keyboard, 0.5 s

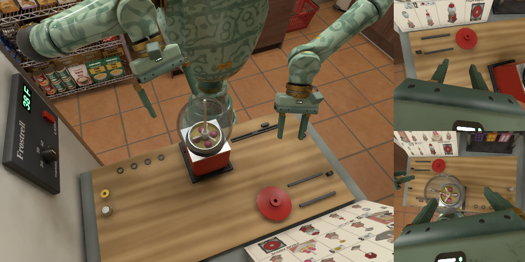R -74 450 384, 31 84 -45, -82 0 -57, 110. L 256 618 384, -6 81 -58, -100 -1 9, 50. Base. Camera 792, -3 84 55, 100 4 0

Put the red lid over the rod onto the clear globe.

R> a56 r43 s61 e25 L> a30 f71 s104 k3 e4 j1 z4
